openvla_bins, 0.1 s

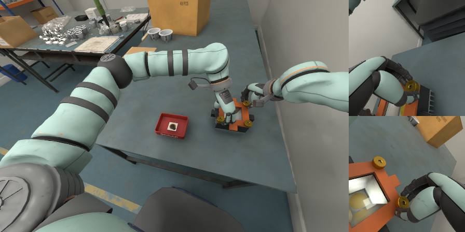R 286 -52 460, 10 56 82, -9 -82 56, 22, tips 11 22 104, 19 57 105, 3 58 105. L 172 9 433, 10 56 82, -49 -69 53, 23, tips 13 -22 104, 18 -58 105, 3 -57 105. Base. Camera 466, -11 -56 -82

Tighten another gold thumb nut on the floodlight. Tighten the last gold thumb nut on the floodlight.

128 128 128 128 128 128 81 128 128 128 128 128 128 128 128 128 128 128 128 128 128 128 83 128 128 128 128 128 128 128 126 128 128 128 128
